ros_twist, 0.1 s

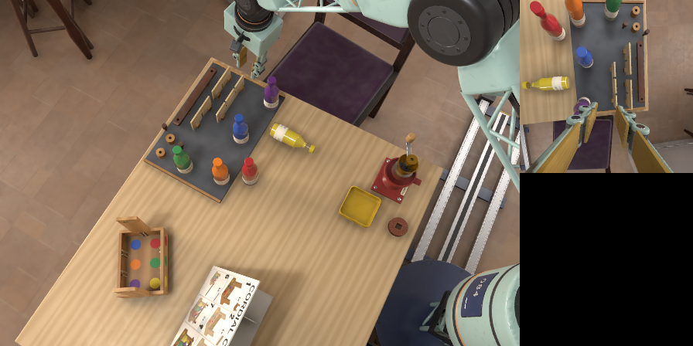R 972 -226 214, 11 -4 -99, 98 -18 12, 41. Base. Camera 585 357 1276, 17 -28 -94, -86 -51 0

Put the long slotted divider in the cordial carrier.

twist: {linear: {x: 0.120, y: 0.094, z: -0.173}, angular: {x: 0.02, y: 0.22, z: 0.40}}
gripper: {position: 0.041}
cmd_vel: {linear: {x: 0.000, y: 0.000}, angular: {z: 0.00}}
